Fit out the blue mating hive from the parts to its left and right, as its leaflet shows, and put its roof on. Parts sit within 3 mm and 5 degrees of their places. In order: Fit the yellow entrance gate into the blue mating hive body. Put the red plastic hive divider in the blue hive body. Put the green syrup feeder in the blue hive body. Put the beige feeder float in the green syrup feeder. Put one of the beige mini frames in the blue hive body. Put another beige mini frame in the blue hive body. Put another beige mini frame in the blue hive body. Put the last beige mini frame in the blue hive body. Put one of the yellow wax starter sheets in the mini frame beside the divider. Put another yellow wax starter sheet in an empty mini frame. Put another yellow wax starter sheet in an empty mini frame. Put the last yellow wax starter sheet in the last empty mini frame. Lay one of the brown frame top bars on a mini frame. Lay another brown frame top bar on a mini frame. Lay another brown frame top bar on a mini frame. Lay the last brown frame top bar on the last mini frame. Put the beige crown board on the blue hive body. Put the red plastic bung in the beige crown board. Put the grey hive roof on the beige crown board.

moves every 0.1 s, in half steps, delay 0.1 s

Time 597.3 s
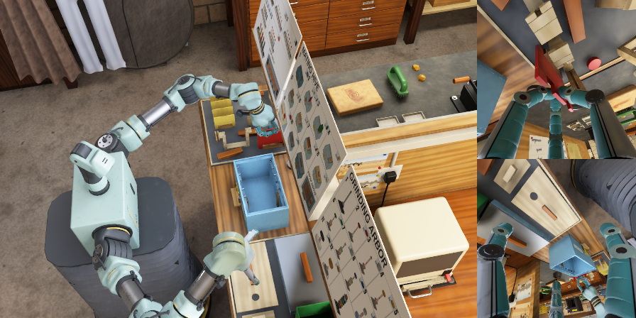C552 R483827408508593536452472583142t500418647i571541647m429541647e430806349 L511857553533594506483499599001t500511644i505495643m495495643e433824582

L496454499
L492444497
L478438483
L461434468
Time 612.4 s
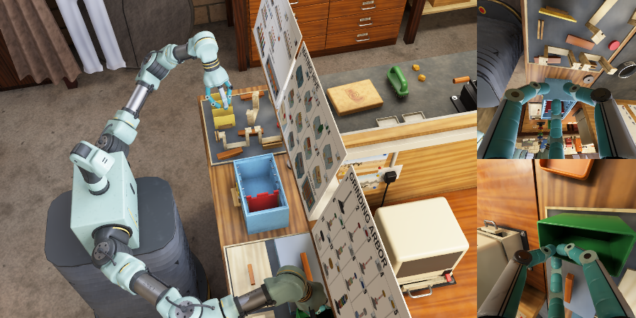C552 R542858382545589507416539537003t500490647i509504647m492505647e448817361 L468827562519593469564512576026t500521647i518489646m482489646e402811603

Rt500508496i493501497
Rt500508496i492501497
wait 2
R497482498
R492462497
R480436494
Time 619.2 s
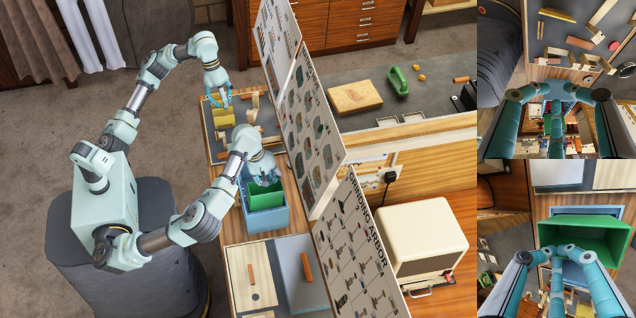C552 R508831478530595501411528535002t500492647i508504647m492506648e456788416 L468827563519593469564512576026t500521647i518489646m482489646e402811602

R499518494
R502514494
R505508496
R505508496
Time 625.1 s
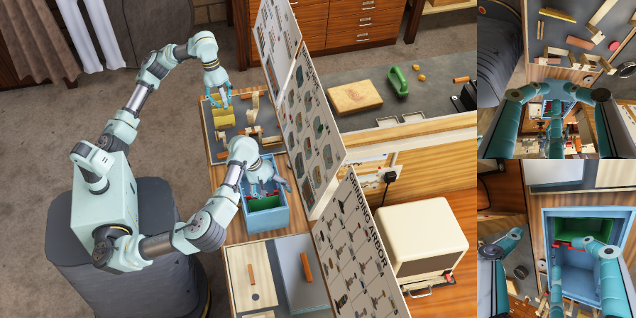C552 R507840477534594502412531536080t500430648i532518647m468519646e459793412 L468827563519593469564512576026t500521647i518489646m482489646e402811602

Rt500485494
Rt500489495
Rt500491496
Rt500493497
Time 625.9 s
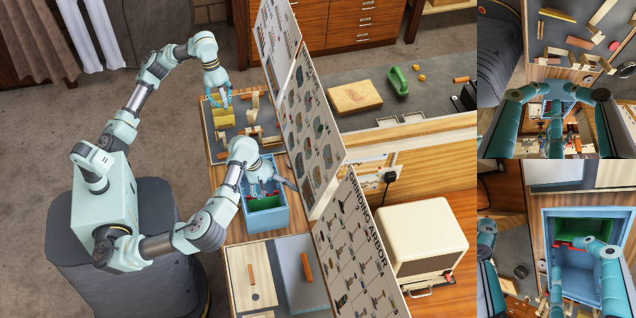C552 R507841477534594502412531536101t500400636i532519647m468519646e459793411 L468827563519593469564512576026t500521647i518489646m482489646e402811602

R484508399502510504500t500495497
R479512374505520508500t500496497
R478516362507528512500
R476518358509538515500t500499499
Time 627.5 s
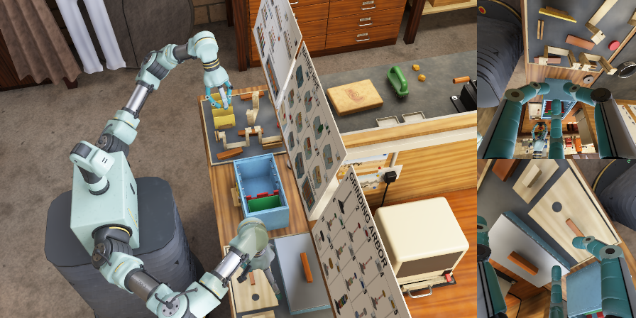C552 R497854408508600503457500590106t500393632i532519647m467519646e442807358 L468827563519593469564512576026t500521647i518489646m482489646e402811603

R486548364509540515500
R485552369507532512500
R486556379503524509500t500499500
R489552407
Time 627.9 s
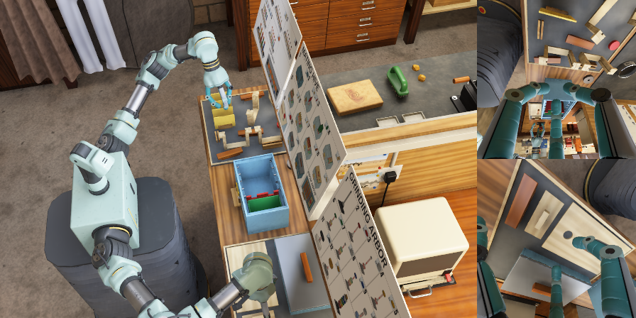C552 R495861388500600508478492597106t500392631i532519647m467519646e435814349 L468827562519593469564512576026t500521647i518489646m482489646e402811602

R491544437
R494526465t500501501
R495512485
hold
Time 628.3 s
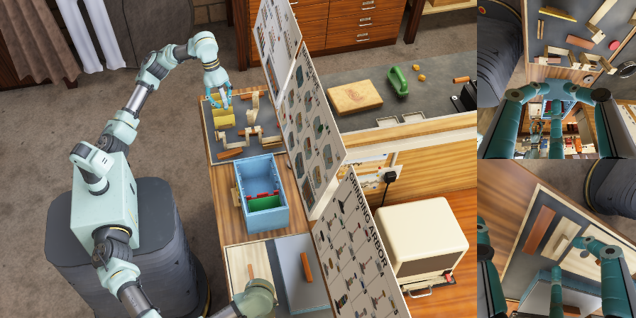C552 R494868376498600509484491598107t500391631i532519647m467519646e430819344 L468827562519593469564512576026t500521647i518489646m482489646e402811602

hold
R497498501
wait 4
R498498503
hold
hold
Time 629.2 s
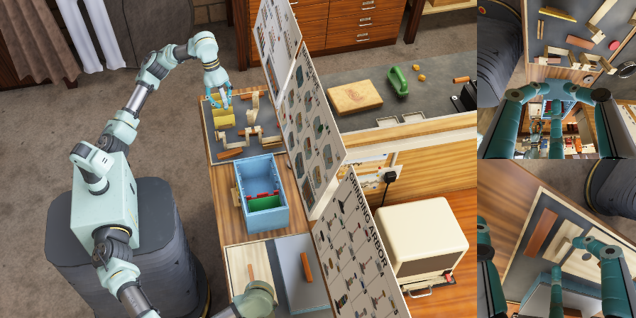C552 R494869375498600508484491598106t500392631i532519647m467519646e430820343 L468827562519593469564512576026t500521647i518489646m482489646e402811602

R498496503
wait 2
R497508501
R497518501
R497528501
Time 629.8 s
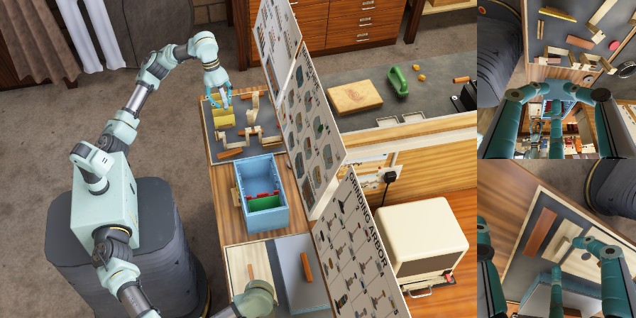C552 R494869375498600508484491598106t500392631i532519647m467519646e430820343 L468827562519593469564512576026t500521647i518489646m482489646e402811602

R497528501
R497520501
hold
R497502501
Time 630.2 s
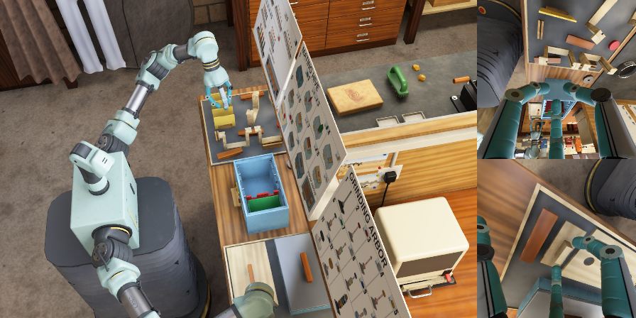C552 R494874375498600508484491598106t500392631i532519647m467519646e430822343 L468827562519593469564512576026t500521647i518489646m482489646e402811602

hold
hold
Ri492496500m508495500
hold
Ri493496500m507496500
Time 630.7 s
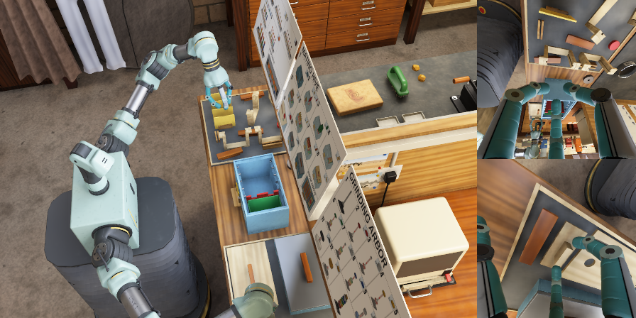C552 R494874375498600509484491598105t500392631i531518647m468518646e430822343 L468827562519593469564512576026t500521647i518489646m482489646e402811602

hold
Ri496497500m505498500
Ri494497499m507498499
Ri492496498m509498499
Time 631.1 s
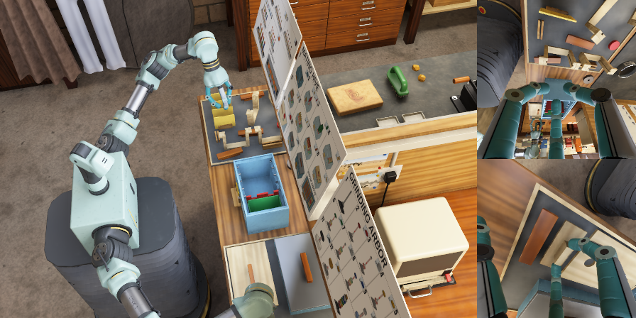C552 R494874376498600509484491598096t500392631i527514647m474514647e430822343 L468827562519593469564512576026t500521647i518489646m482489646e402811602

Ri490497497m510498498
Ri489498496m510498497
Ri488499495m511499496
hold
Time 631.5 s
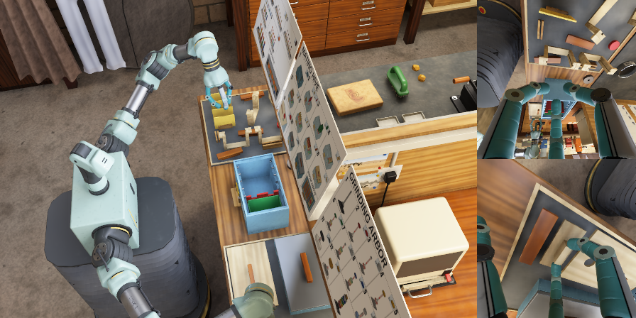C552 R494874376498600509484491598095t500392631i526513647m475514647e430822343 L468827562519593469564512576026t500521647i518489646m482489646e402811602

hold
hold
R498484503
R498468511
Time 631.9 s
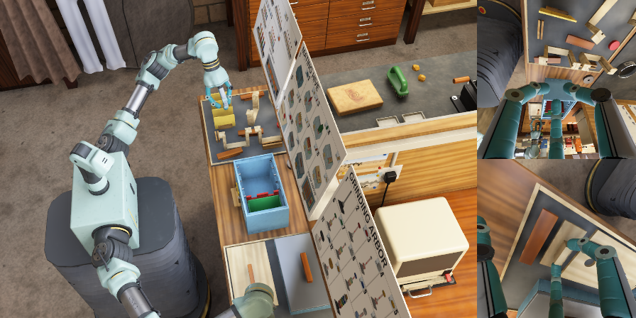C552 R494874375498600509484491598095t500392631i526513646m475514647e430822343 L468827562519593469564512576026t500521647i518489646m482489646e402811602

R500448533
R500434559
R502426589e536454540
R503424609500498500500e544446553
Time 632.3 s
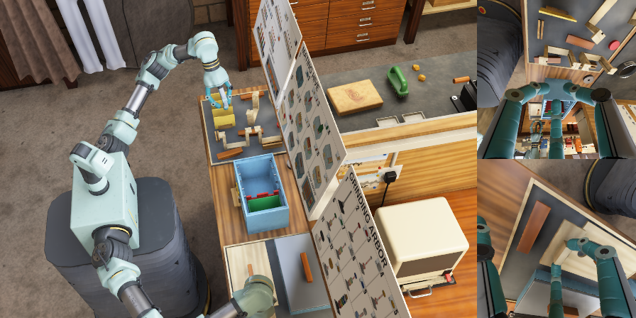C552 R494868380498600509484491598095t500392631i526513646m474514647e431820344 L468827562519593469564512576026t500521647i518489646m482489646e402811602

R504426622
R504430629
R505434632
R505436632501498498500
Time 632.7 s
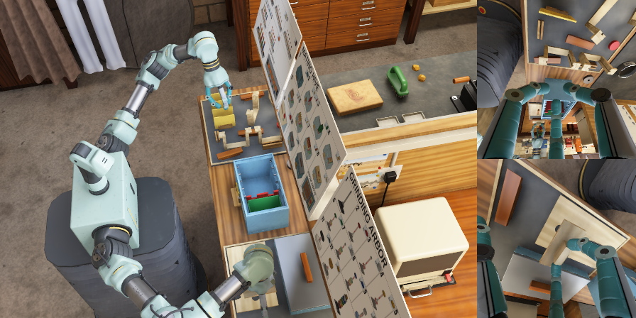C552 R495857399499600508484492598095t500392631i526513646m475514647e438812352 L468827563519593469564512576026t500521647i518489646m482489646e402811602

R506438633
R509440632
R510442635
R510444635500498500500
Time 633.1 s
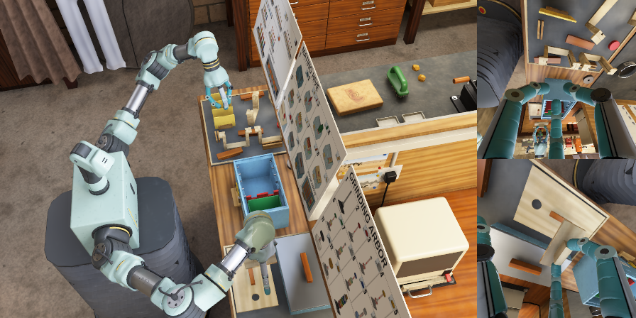C552 R497848419499600508483492598095t500392631i526513646m475514647e446805365 L468827563519593469564512576026t500521647i518489646m482489646e402811602

R512450636
R512454636
R513462637
R515474639
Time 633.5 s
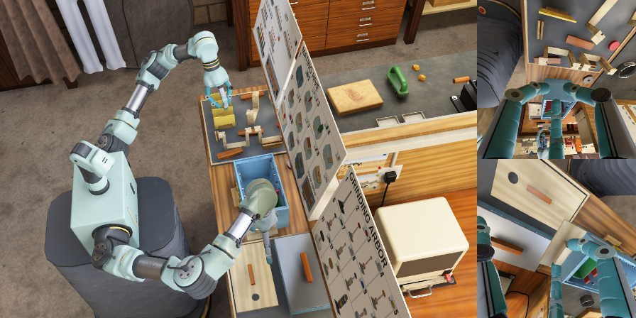C552 R499840440499600508482492598095t500392631i526513646m474514647e453798381 L468827563519593469564512576026t500521647i518489646m482489646e402811602

R513490635
R511504622
R509516596
R505518565
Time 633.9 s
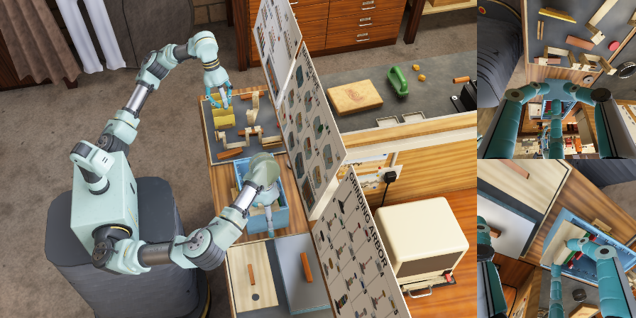C552 R502839460498600508482492598095t500392631i526513646m474514647e459796400 L468827563519593469564512576026t500521647i518489646m482489646e402811603

R502516537
hold
hold
hold
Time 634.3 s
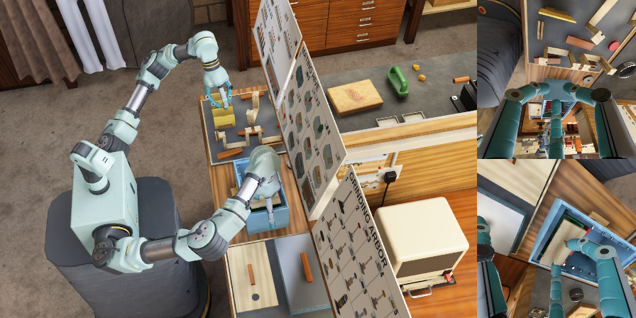C552 R502841467499600508482492598095t500392631i526513646m474514647e461798407 L468827563519593469564512576026t500521647i518489646m482489646e402811603

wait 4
R498498496
R497498493
hold
R497498493
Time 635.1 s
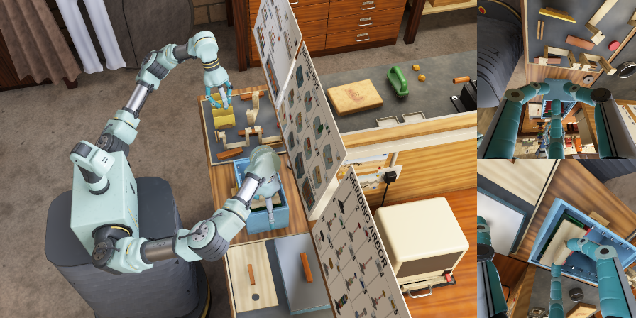C552 R502841467499600508482492598095t500392631i526513646m474514647e461798407 L468827563519593469564512576026t500521647i518489646m482489646e402811603

hold
R498498496
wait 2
R497504501504502498500
R497510505507504497500
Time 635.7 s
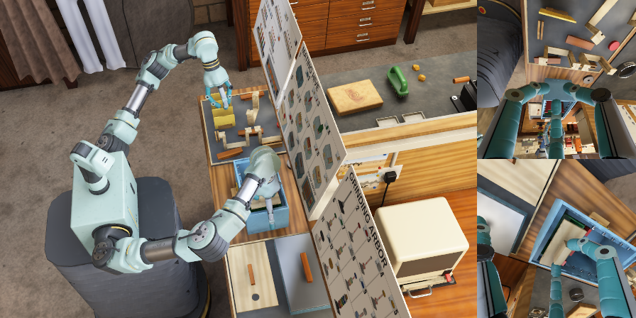C552 R502841466499600508482492598095t500392631i526513646m474514647e461798406 L468827563519593469564512576026t500521647i518489646m482489646e402811603

R497520505
R496526502
R498522499
R497514498501500498500
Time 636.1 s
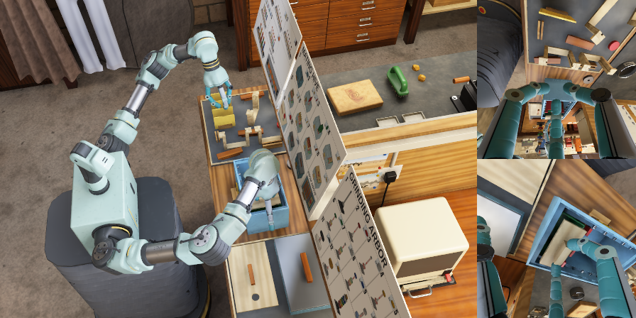C552 R502845467500599511484489598095t500392631i526513646m474514647e462800405 L468827563519593469564512576026t500521647i518489646m482489646e402811603

hold
hold
hold
hold
